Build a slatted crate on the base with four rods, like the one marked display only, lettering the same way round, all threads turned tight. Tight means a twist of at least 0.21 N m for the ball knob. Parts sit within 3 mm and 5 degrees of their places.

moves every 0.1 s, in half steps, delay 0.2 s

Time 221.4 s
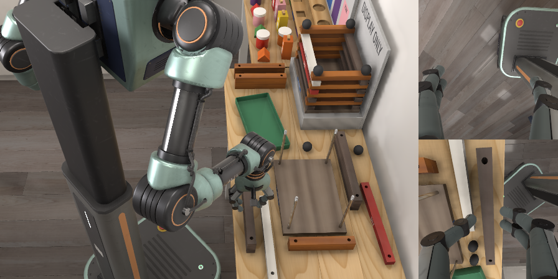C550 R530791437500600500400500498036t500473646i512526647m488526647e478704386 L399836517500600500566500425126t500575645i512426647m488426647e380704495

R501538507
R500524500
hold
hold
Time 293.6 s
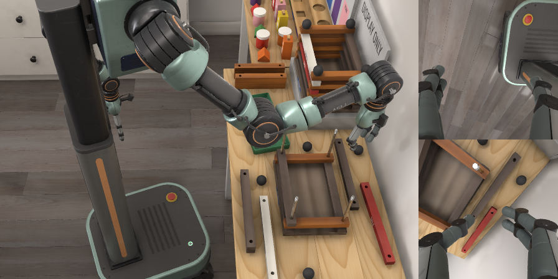C550 R610767474500600500587500550042t500470645i512529646m488530647e534724454 L413864572500600500536500407126t500575645i512426647m488426647e388731557

R495518574501560498500
R492512550501538498500
R492508528500522500500
R495504513500510500500
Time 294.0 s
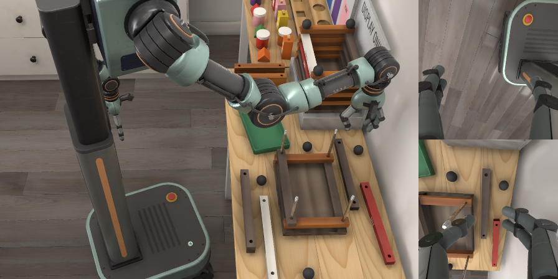C550 R610770488500600500600500509042t500470645i512529646m488530647e535722464 L413864573500600500536500407126t500575645i512426647m488426647e388731557

R497502505
hold
hold
hold
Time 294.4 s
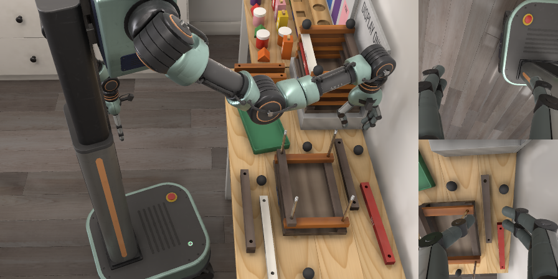C550 R609771491500600500600500502042t500470645i512529646m488530647e534722467 L413864572500600500536500407126t500575645i512426647m488426647e388731557

hold
hold
R499496497
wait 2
R496498498
hold
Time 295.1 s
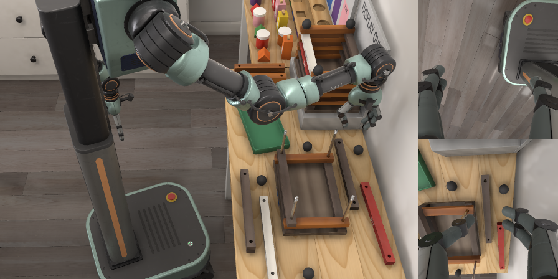C550 R610771491500600500600500502042t500470645i512529646m488530647e534722466 L413864572500600500536500407126t500575645i512426647m488426647e388731557

R498500495
R499504475
R499510450
R498516425
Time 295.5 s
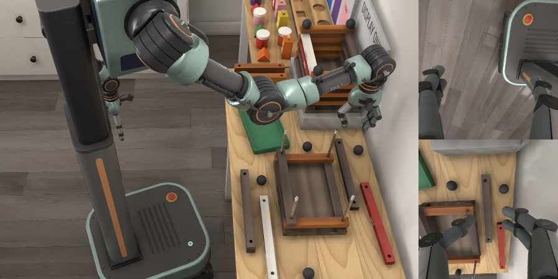C550 R609771490500600500600500502042t500470645i512529646m488530647e534722466 L413864572500600500536500407126t500575645i512426647m488426647e388731557

R498520413
R499526423500502500500
R498534443
R497550471
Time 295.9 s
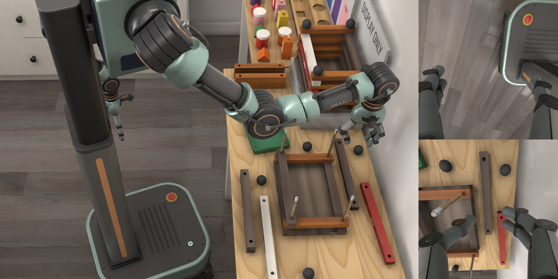C550 R610775475500600500600500502042t500470645i512529646m488530647e533725457 L413864572500600500536500407126t500575645i512426647m488426647e388731557

R498566490
R498582499
R497588501
R497582501
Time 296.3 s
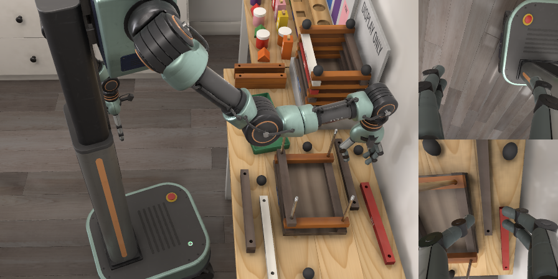C550 R610787469500600500600500502042t500470645i512529646m488530647e532726452 L413864572500600500536500407126t500575645i512426647m488426647e388731557

R498574499
R498560499
R497544501
R497524501
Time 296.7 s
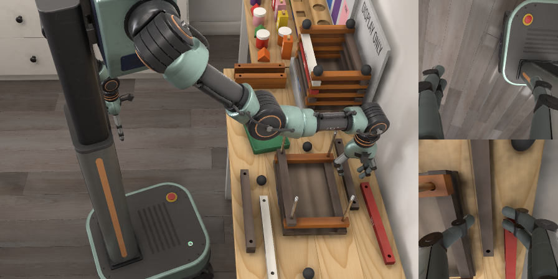C550 R609804469499600500600501502042t500470645i512529646m488530647e534724455 L413864572500600500536500407126t500575645i512426647m488426647e388731557

R500506500
hold
hold
Rt500503500i500496500m500495499
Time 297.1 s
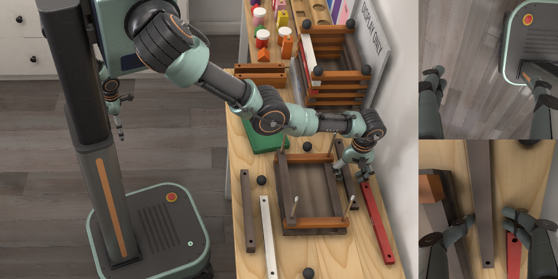C550 R610808469500600500600500502042t500470645i512529646m488530647e536722457 L413864572500600500536500407126t500575645i512426647m488426647e388731557

Rt500504500
Rt500504500i500496500m500495500
Rt500504500i500496500m500496500
Rt500504500i500496500m500496500
Rt500504500i500496500m500495500
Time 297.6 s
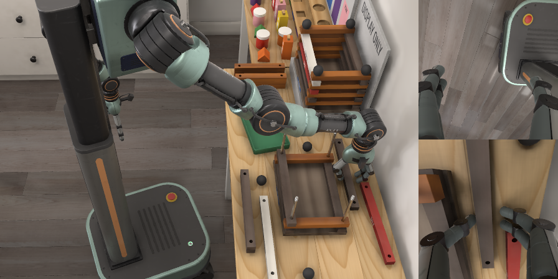C550 R610808469500600500600500502034t500474645i512525646m488525646e536722457 L413864572500600500536500407126t500575645i512426647m488426647e388731557

Rt500504500i500496500m500496500
Rt500504500i500496500m500496500
Rt500504500i500496500m500496500
Rt500499500i500496500m500496500
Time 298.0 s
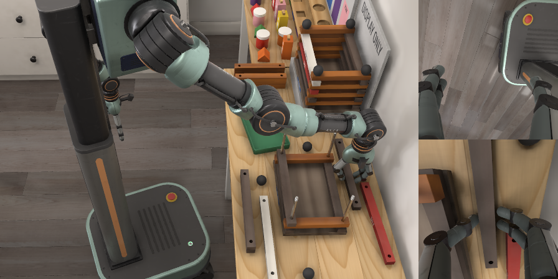C550 R610808469500600500600500502025t500478645i512521646m488520646e536722457 L413864572500600500536500407126t500575645i512426647m488426647e388731557

Ri500499500m500501500
Rt500511496i500493497m500492497
Rt500524490i500486494m500484494
Rt500531485i500479491m500477490
R497494501t500528485
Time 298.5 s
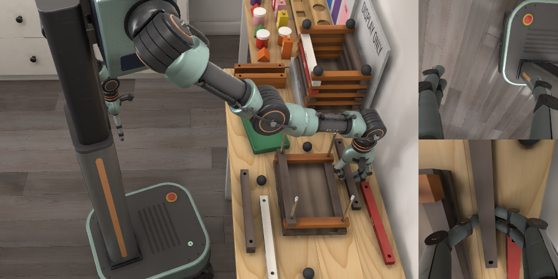C550 R610808469500600500600500502021t500479645i512517646m488518646e536722457 L413864572500600500536500407126t500575645i512426647m488426647e388731557

R497480501i500478491m500477490
R496460500t500527486
R489432499
R480412499
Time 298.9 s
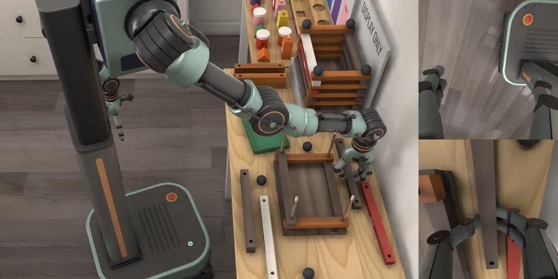C550 R609807470500600500600500502018t500483644i512517646m488518646e535723457 L413864572500600500536500407126t500575645i512426647m488426647e388731557

R476402499
R476406499
R480426499
R486448502
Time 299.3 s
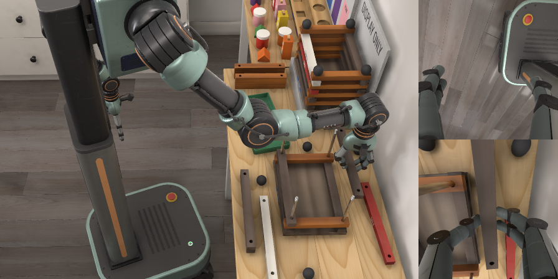C550 R607791469500600500600500502018t500483644i512517646m488518646e529729452 L413864572500600500536500407126t500575645i512426647m488426647e388731557

R493474501
hold
hold
hold
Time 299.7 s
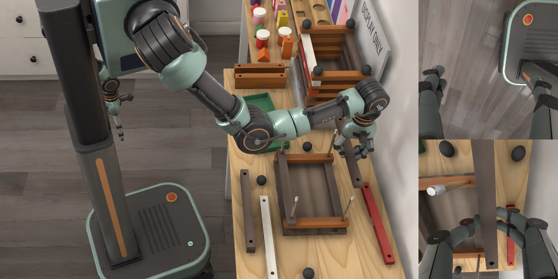C550 R604780470500600500600500502018t500483644i512517646m488518646e527730450 L413864572500600500536500407126t500575645i512426647m488426647e388731557

hold
R498488499e498492499 L498490499e500490500
R498472499e498476499 L498474499e500476500
R498456499e499462497 L498458499e498460499
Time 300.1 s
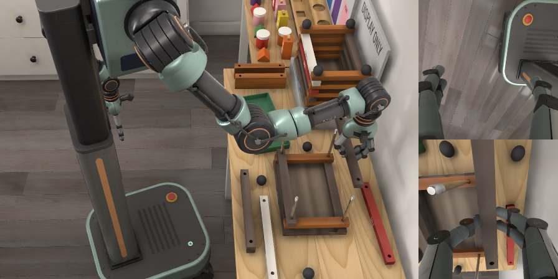C550 R604780469500600500600500502018t500483644i512517646m488518646e527730450 L413863572500600500536500407126t500575645i512426647m488426647e388731557

R496446500e501456498 L497448501e494450499
R496446500e501456498 L497446501e494450499
R498450499e501456498 L500452500e497454501
R500456500e500458500 L500460500e502460501
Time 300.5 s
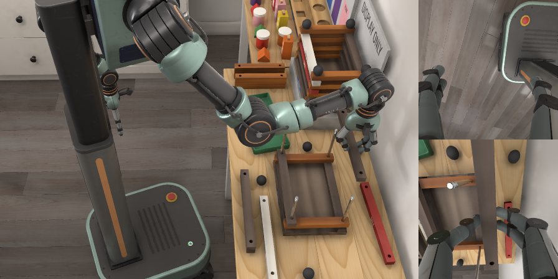C550 R604771469500600500600500502018t500483644i512517646m488518646e527723449 L413854572500600500536500407126t500575645i512426647m488426647e387724557

R500458500e500458500 L500460500e502460501
R498462499e498458499 L498464499e506462501
R497474501e497466501 L498476499e512472502
hold
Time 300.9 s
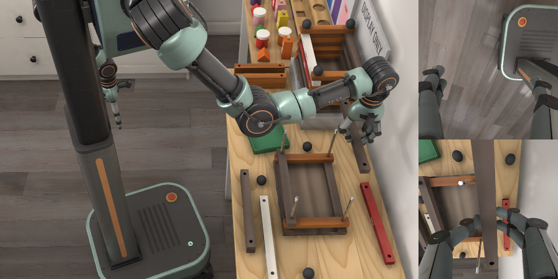C550 R604761469500600500600500502018t500483644i512517646m488518646e528712449 L413845572500600500536500407126t500575645i512426647m488426647e387713557

R496498500t500526487i500477490m500476490
hold
hold
hold
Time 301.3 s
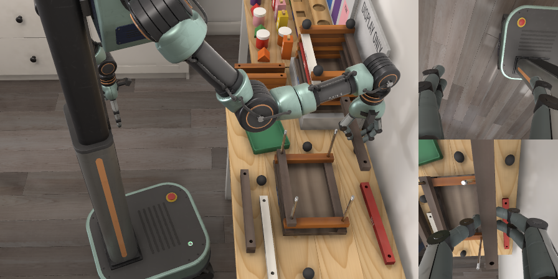C550 R604760470500600500600500502018t500483644i512517646m488518646e527710450 L413844572500600500536500407126t500575645i512426647m488426647e388712557

R492496498
R485496499
R485498499
R488498501
hold
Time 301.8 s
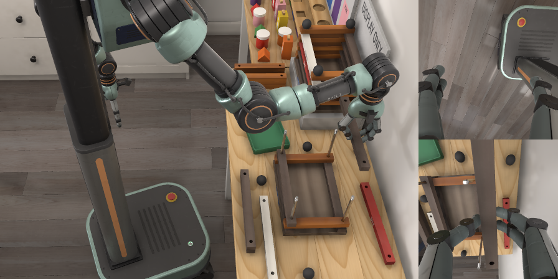C550 R603760469500600500600500502018t500483644i512517646m488518646e526711449 L413844572500600500536500407126t500575645i512426647m488426647e388711557

R496496500
hold
hold
R492500480501500498500
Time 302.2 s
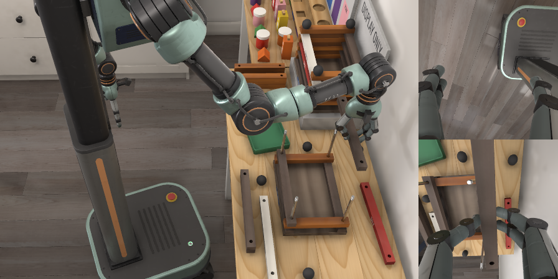C550 R601760469500600500600500502018t500483644i512517646m488518646e525711449 L413844572500600500536500407126t500575645i512426647m488426647e388711557

R484502460
R476504438501500498500
R472502427502500496500
R472504427
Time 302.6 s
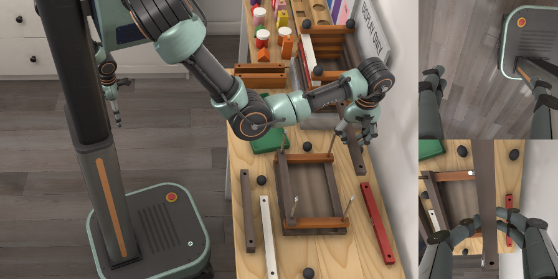C550 R600760465501600500600499502018t500483644i512517646m488518646e524712445 L413844572500600500536500407126t500575645i512426647m488426647e388711557

R477504441501502498500
R484508460
R492510480
R497514494
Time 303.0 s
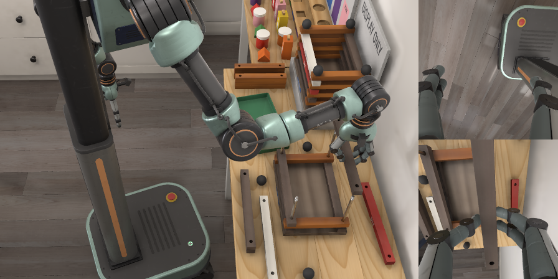C550 R595762451503600501600497501018t500483644i512517646m488518646e518713431 L413844572500600500536500407126t500575645i512426647m488426647e388711557

R498514499
R497514501
R497512501
R497514501
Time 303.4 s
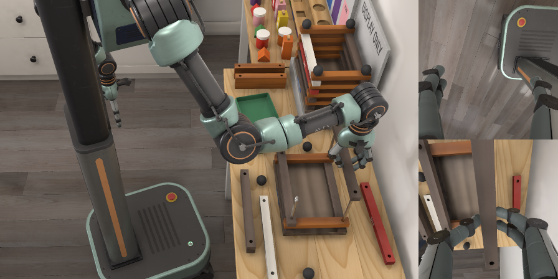C550 R594765449503600501600497501018t500483644i512517646m488518646e516713428 L413844572500600500536500407126t500575645i512426647m488426647e388711557

R497512501
R497512501
R497510501
R500508500
